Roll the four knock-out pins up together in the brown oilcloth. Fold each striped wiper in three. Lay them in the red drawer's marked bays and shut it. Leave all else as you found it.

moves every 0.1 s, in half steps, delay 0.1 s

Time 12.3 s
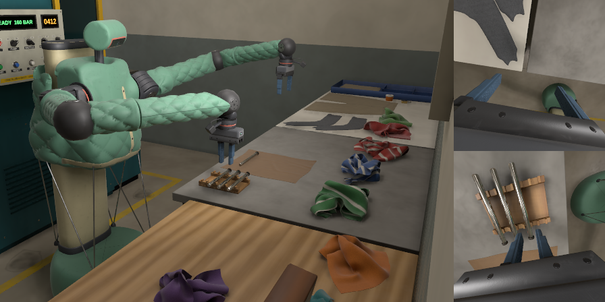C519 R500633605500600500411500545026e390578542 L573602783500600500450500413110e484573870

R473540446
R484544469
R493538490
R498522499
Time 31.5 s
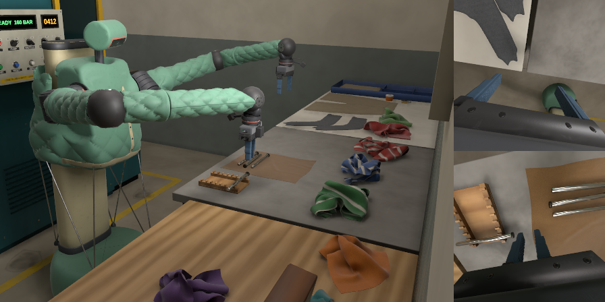C519 R523632619500600500540500592021e413572556 L573602783500600500450500413110e484573870

hold
R495496489500486500500
R490498480500472500500
R488498474500464500500
R488500474500462500503
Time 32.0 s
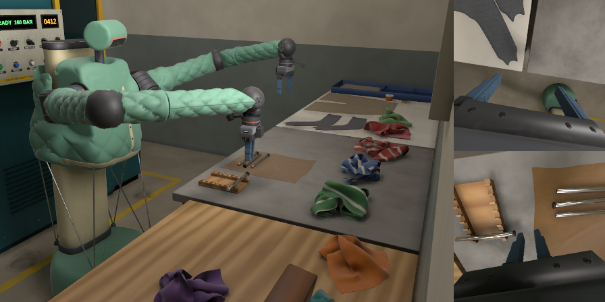C519 R522632616500600500528500596021e411573554 L573602783500600500450500413110e484573870

R489498476500462500500
R489500476500464500500e496510495
R489498476500464500500e494504495
R489500476500464500500
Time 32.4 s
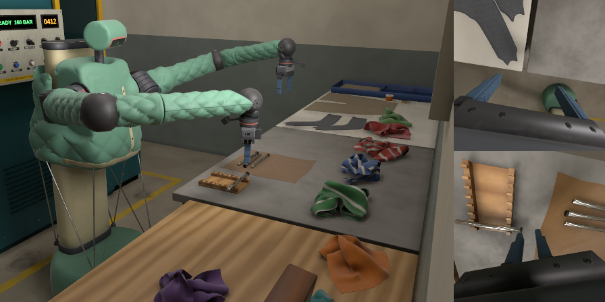C519 R520632611500600500501500600024e407573552 L573602783500600500450500413110e484573870

R489500476500466500500
R488500474500464500500
R488498474502464499500
R489498476502464499500
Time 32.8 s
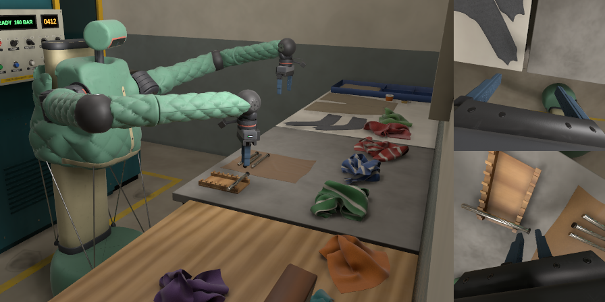C519 R519633607500600500479500598024e405574550 L573602783500600500450500413110e484573870

R490498476500464500500
R490500476500464500500
R488500474499464498500
R488500474499464498500
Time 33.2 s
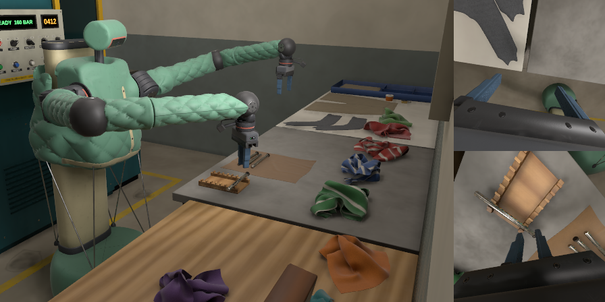C519 R517633601500600500451500587024e401577547 L573602784500600500450500413110e484573870

R489498476500464500500
R489498476500464500500
R488500474500464500500
R488500474500464500500
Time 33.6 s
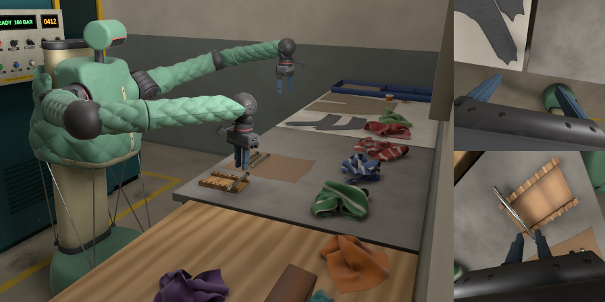C519 R515633597500600500433500574024e398578546 L573602783500600500450500413110e484573870

R489502478500464500500e499508498
R490504480500464500500e502508499
R490516480500470500500e502512499
R492530480500476500500
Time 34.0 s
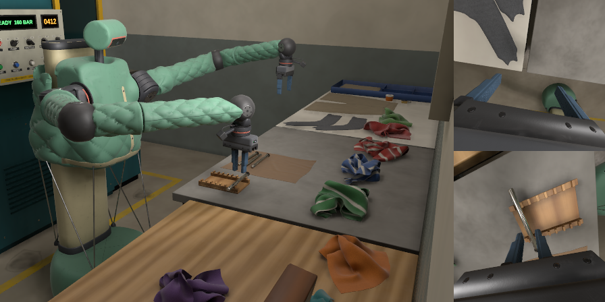C519 R513635592500600500414500552024e395579544 L573602783500600500450500413110e484573870

R494536487500486500500
R496532495
R498520499
hold
